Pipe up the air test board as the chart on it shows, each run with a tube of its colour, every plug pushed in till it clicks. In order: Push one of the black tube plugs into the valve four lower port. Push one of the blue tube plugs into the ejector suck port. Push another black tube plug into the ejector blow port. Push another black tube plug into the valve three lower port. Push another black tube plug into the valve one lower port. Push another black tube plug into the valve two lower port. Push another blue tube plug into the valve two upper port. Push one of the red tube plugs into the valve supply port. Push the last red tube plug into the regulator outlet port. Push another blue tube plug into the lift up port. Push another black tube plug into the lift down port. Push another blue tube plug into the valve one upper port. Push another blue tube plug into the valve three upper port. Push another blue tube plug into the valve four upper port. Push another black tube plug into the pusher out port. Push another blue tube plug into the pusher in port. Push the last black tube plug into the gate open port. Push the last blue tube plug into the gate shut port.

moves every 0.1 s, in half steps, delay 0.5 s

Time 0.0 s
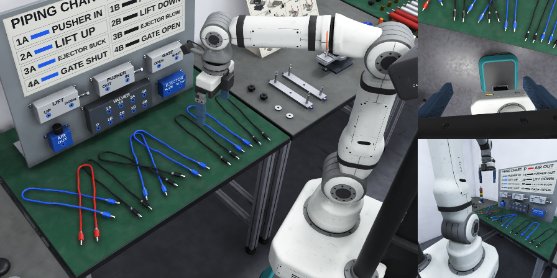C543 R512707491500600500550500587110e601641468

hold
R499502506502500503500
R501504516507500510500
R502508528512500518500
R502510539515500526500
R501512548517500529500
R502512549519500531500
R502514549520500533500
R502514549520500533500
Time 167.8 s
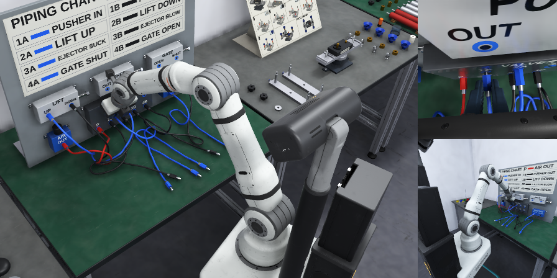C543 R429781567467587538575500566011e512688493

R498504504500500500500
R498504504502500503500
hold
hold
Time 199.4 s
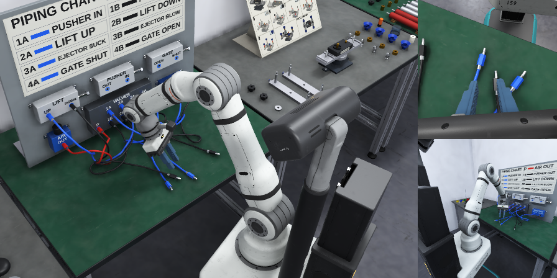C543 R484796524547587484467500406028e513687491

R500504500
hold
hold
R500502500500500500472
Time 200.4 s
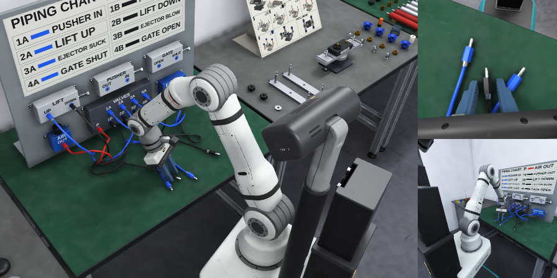C543 R484807521541590484465500406028e511688492

R502500499
R502486499
R502462499
R493432504500488500500
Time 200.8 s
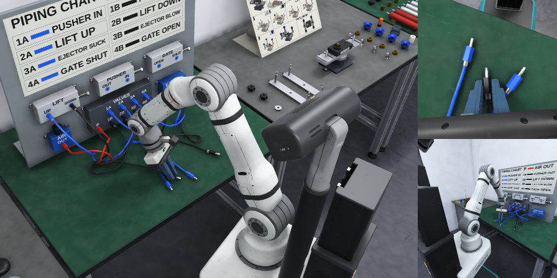C543 R484807521541590484465500406013e511688492

R481408515500468500500
R472402523501450497500
R466408528501440497500
R462420530501434497500
R464426532501432497500
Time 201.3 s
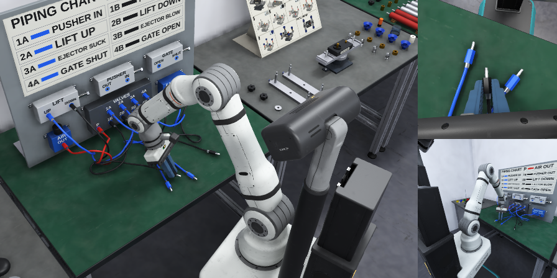C543 R484802521541590484466499406013e513687490

R464428532501432497500
R462432530501434497500
R461438531502434499500
R461444531502434499500
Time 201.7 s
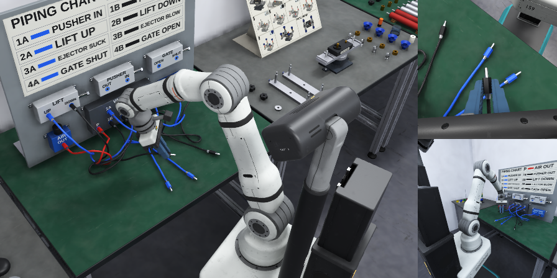C543 R478783526545589500501500400013e517683484

R464450532502434499500
R462456530502434499500
R461462531502432499500
R460470530500432500500
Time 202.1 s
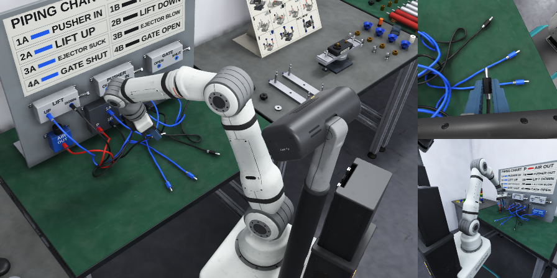C543 R470769532541588522547499412013e520681479

R462476530500434500500
R462482530502434499500
R462488530503432501500
R460490530503432501500
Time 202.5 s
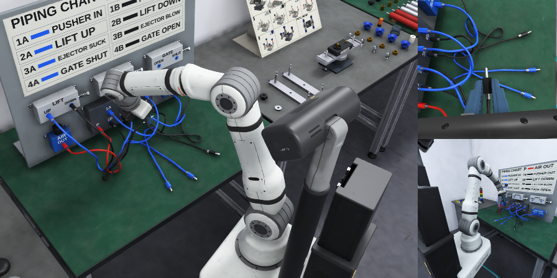C543 R462759539527588539582499443013e523679475

R461492531501434502500
R458494534501434502500
R453500541501434502500
R447508550500434500500
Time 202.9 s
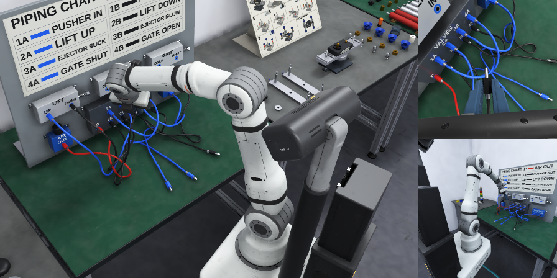C543 R454754545507587548599499488013e527677474

R448518552500444500500
R458518545501460502500
R473512528503476501500
R487506513
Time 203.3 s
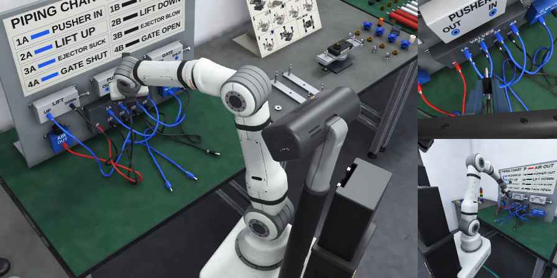C543 R445753552483587546594500535013e530677475

R497502502500498500500
hold
hold
hold
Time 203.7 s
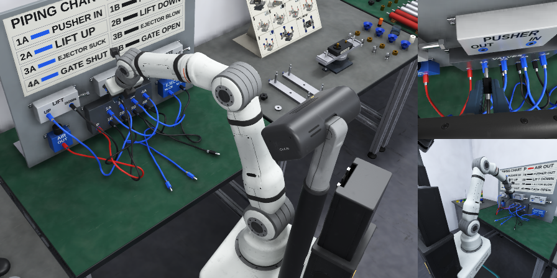C543 R435756561468587538576500565013e524680483

hold
hold
hold
R498498504
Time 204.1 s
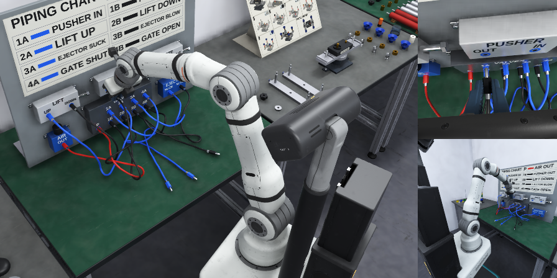C543 R434757562467587538575500567013e523681484

R496498508497500499500
R494498509496500498500
R494498509
R493498507497500499500
R492500510
R492500510499500498500
R492500510
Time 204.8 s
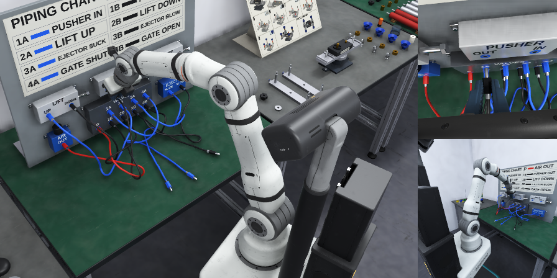C543 R434757563467587537575500567013e523681485

R492498510
R494500509
R494498509
R491498508
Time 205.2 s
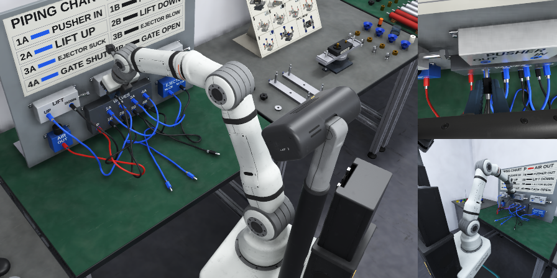C543 R432757565468588535575501567013e521682487

R492498510
R491500511
R489500512
R491500511
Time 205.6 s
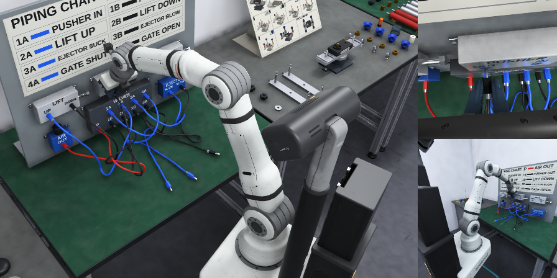C543 R431757566469588535575500567013e519683488

R490500514
R487500516
R485500517
R485500517
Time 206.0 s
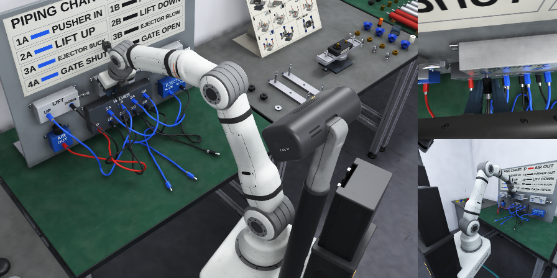C543 R429756568469588535575500567013e517685490

R483500518
R481500522
R496502505501500502500
hold
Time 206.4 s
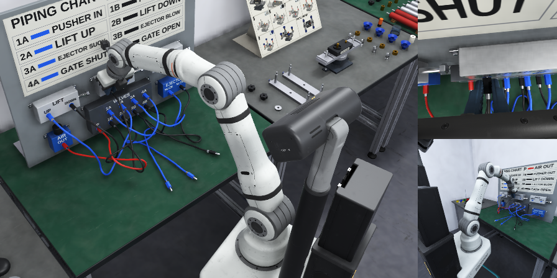C543 R428756569470589534575500567013e516686491

hold
hold
R496502505501500502500
hold
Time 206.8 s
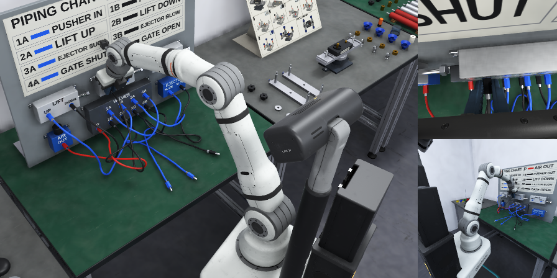C543 R428756569471590533575500566013e515687492

R496500505502500503500
hold
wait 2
R500500500500500500500
hold
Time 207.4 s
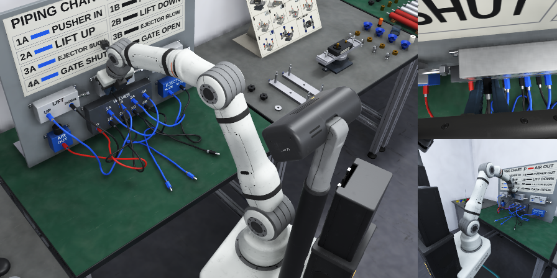C543 R428756569470589534575500567013e515686492

hold
hold
R498500501500500500516
hold
hold
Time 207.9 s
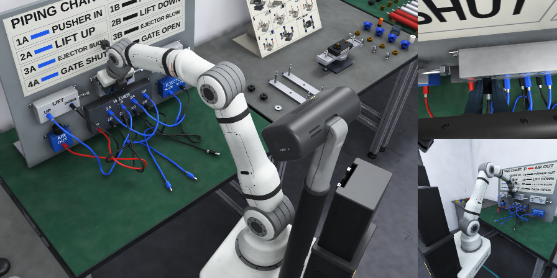C543 R428756569469589534575500567013e516686491

hold
R503496498501500502500
R511478488
R522460475501496502500
R537452455501478502500
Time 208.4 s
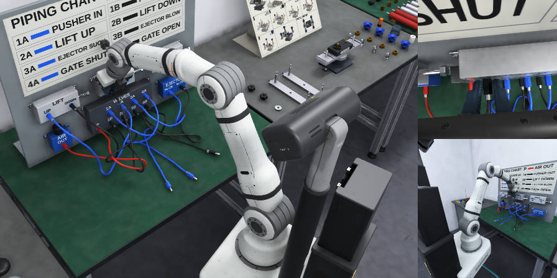C543 R428756569469589534575500567022e516686491

R547460441501458502500
R550476438501442502500
R543494442500436500500
R537506448500434500500
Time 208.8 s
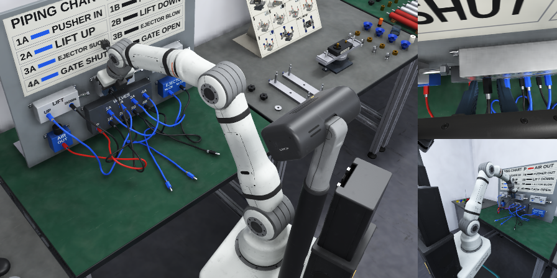C543 R429755569469589535575500567029e517685490

R537510451500432500500
R538512450500432500500
R537514451500432500500
R534516450500432500500
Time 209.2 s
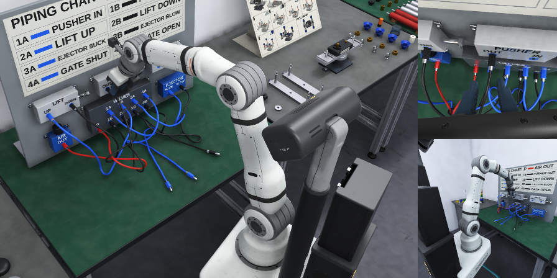C543 R437747558460588526555500583029e529678482

R535520452500430500500
R535524455498432501500
R535530455498432501500
R535536455499432498500
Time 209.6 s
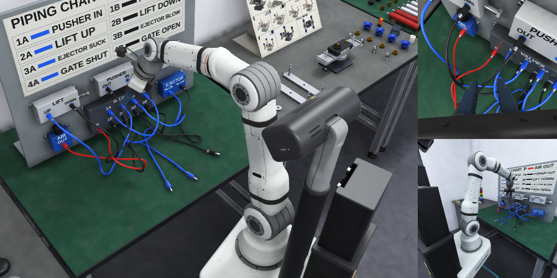C543 R445749548452587506511500599029e535676479

R533540456499432498500
R532546459498432501500
R532552459498432501500
R532558459498432501500
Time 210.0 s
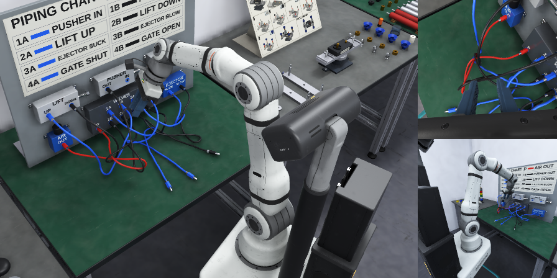C543 R453753538454587482463500593029e537676480

R532564462499432498500
R530568463499432498500
R529568464500434500500
R529568464498434501500
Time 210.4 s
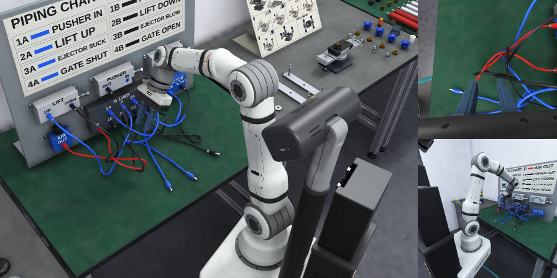C543 R460761529467587462424500565029e534678484

R530566463497434499500
R530568463499432498500
R528562467500436500500
R521548474500450500500
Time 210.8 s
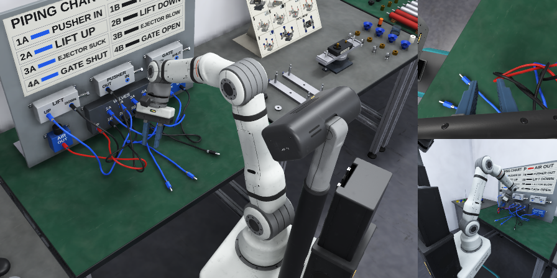C543 R466774521489586451403500522029e528681489

R515532483500468500500
R506514491500484500500
R503504498
hold
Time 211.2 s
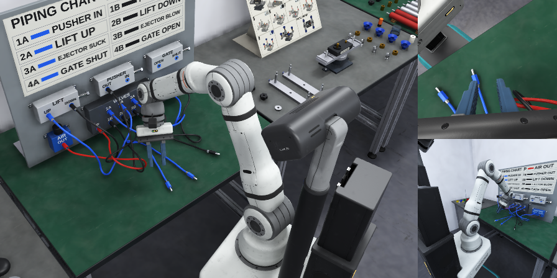C543 R472788513513586450403500475029e520684491

hold
R512512504503506501500
R523528509504508502500
R526544509505508504500
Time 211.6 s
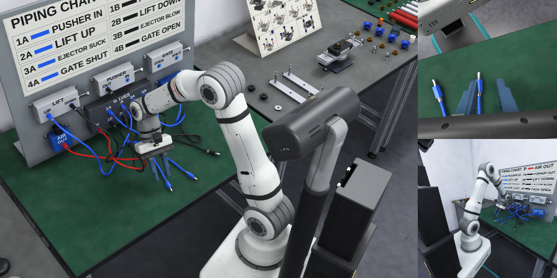C543 R476795509526586455413500450029e516686491

R517550508504506502500
R508542504
R503528501
R500512500
